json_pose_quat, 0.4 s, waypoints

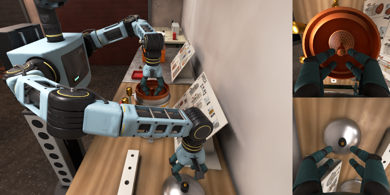R 589 -316 120, 1 0 -100, -99 -16 -1, 41, tips 19 -29 131, 19 28 131, -19 29 131, -19 -29 131. L 452 -4 250, -2 1 -100, 100 -1 -2, 28, tips 19 22 131, 19 -22 131, -19 -19 131, -19 20 131. Base. Camera 492 -646 634, -9 83 -55, 100 10 -2
{"right": {"position": [0.589, -0.316, 0.120], "rotation": [0.003, -0.763, 0.646, -0.003], "gripper": 0.041, "thumb": [0.019, -0.029, 0.131], "index": [0.019, 0.028, 0.131], "middle": [-0.019, 0.029, 0.131], "ring": [-0.019, -0.029, 0.131]}, "left": {"position": [0.452, -0.004, 0.250], "rotation": [0.009, -0.709, -0.705, 0.005], "gripper": 0.028, "thumb": [0.019, 0.022, 0.131], "index": [0.019, -0.022, 0.131], "middle": [-0.019, -0.019, 0.131], "ring": [-0.019, 0.020, 0.131]}, "base": [0.000, 0.000, 0.000]}

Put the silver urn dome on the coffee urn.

{"right": {"position": [0.586, -0.316, 0.085], "index": [0.019, 0.029, 0.131]}, "left": {"position": [0.450, 0.004, 0.298], "rotation": [0.010, -0.724, -0.689, 0.004], "gripper": 0.004, "thumb": [0.019, 0.009, 0.127], "index": [0.019, -0.003, 0.125], "middle": [-0.019, -0.001, 0.125], "ring": [-0.019, 0.002, 0.125]}}
